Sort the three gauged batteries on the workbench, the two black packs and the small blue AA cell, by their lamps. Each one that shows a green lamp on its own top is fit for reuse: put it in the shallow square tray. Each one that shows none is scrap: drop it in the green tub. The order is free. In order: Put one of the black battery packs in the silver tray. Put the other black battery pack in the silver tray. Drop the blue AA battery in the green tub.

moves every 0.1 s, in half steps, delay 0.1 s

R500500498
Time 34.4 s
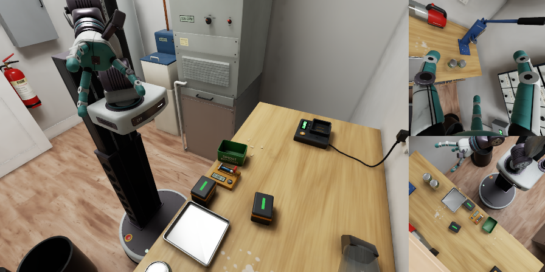C539 R453537328530546416414476456119t500431623i559534623m441534623e417492425

R504508501502498500500
R507518504502496502500
R514534509503492507500
R522548513504488509500
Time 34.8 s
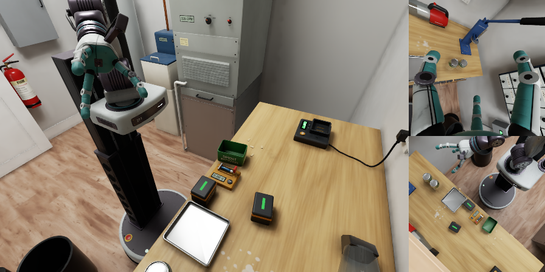C539 R455542330532548418416474452119t500431623i559534623m441534623e418491425

R530566521506484511500
R537580526508480512500
R545588522509478514500
R553590511507478514500
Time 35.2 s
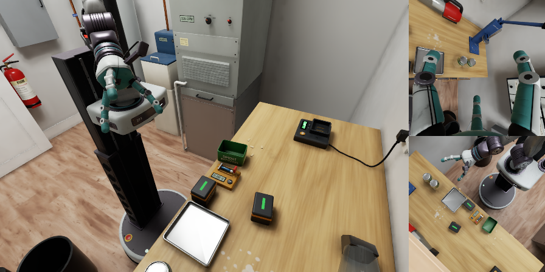C539 R461555334537554424424470442119t500431623i559534623m441534623e420491418

R560590505507476514500
R563592503507476516500
R563590509507476516500
R560590517507474516500
